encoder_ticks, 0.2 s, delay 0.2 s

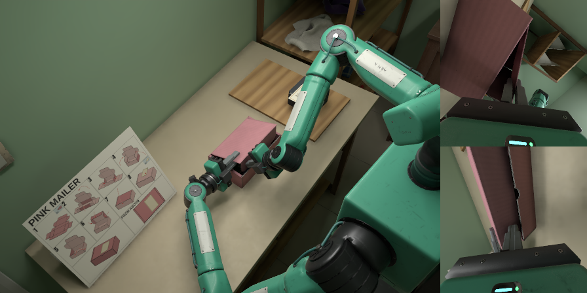R joints 93 13 -120 117 -143 78 27, 533 9 105, 66 4 -75, -75 -5 -66, 0. L joints 28 28 -39 89 121 -53 31, 585 22 115, 7 -100 -5, 40 -2 92, 7. Torso joints 665. Base. Camera 11 596 1253, 45 -40 -80, -72 -69 -6
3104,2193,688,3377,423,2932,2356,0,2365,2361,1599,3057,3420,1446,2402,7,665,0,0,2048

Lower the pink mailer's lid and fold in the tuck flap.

3103,2191,687,3374,419,2935,2358,0,2361,2362,1598,3058,3413,1442,2382,0,665,0,0,2048
